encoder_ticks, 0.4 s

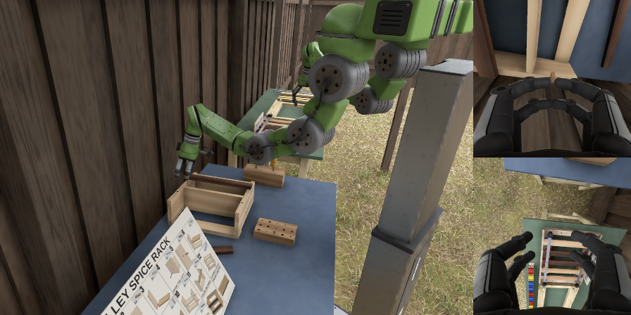R joints 27 27 52 37 120 149 56, 577 -447 344, 6 -1 -100, 80 59 4, 60, tips 19 -38 146, 18 38 147, -18 38 146, -18 -38 147. L joints 4 18 29 55 25 -118 -17, 610 294 177, 9 25 -96, -64 76 14, 3, tips 18 10 130, 18 -9 130, -18 -6 130, -18 7 129. Torso joints 833. Base. Camera -285 927 790, 63 -65 -43, -71 -70 3
2357,2357,2640,2472,3414,3741,2684,60,19,-38,146,18,38,147,-18,38,146,-18,-38,147,2091,2256,2375,2677,2337,705,1855,3,18,10,130,18,-9,130,-18,-6,130,-18,7,129,833,0,0,2048

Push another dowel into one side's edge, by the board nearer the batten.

2358,2356,2642,2471,3413,3743,2682,60,19,-38,146,18,38,147,-18,38,146,-18,-39,147,2141,2366,2290,2581,2303,838,1835,0,18,6,128,18,-3,127,-18,-1,127,-18,3,127,833,0,0,2048
